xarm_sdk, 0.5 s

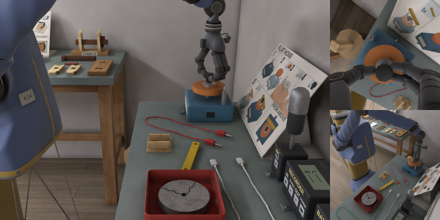R 757 214 145, 0 0 -100, 63 -78 0, 34, tips 0 -33 159, 15 22 160, -15 26 160. Base. Camera 774 -1031 538, -14 91 -39, 99 15 0
arm.set_servo_cartesian([756.7, 213.8, 145.1, -179.8, 0.0, 39.2])
arm.set_gripper_position(192)
arm.move_thumb(0.0, -32.6, 159.1)
arm.move_index(15.2, 22.4, 160.3)
arm.move_middle(-15.2, 26.1, 160.4)
base.move(0.0, 0.0, 0.0)

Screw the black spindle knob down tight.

arm.set_servo_cartesian([756.1, 213.6, 144.9, -179.9, -0.1, -25.3])
arm.set_gripper_position(87)
arm.move_thumb(0.0, -14.8, 151.1)
arm.move_index(15.2, 10.3, 154.1)
arm.move_middle(-15.2, 9.0, 154.1)
